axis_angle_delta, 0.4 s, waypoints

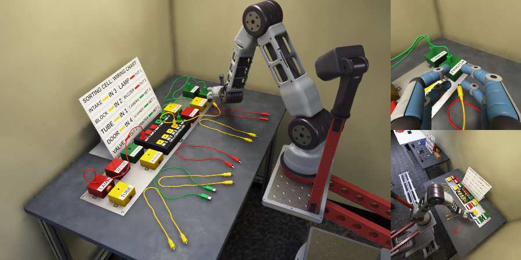R 808 -320 91, 60 -67 -44, -76 -64 -5, 19, tips 18 -17 147, 18 17 146, -18 18 147, -18 -17 147. Base. Camera 270 1028 930, 35 -72 -60, -91 -42 -2

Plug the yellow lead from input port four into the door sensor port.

position: -0.5 -0.5 -6.4; rotation: -0.65 0.50 0.57 3.9; gripper: 1.9; thumb: 0.0 0.1 0.0; middle: 0.0 0.0 0.0; ring: 0.0 0.0 0.0
base: 0.0 0.0 0.0
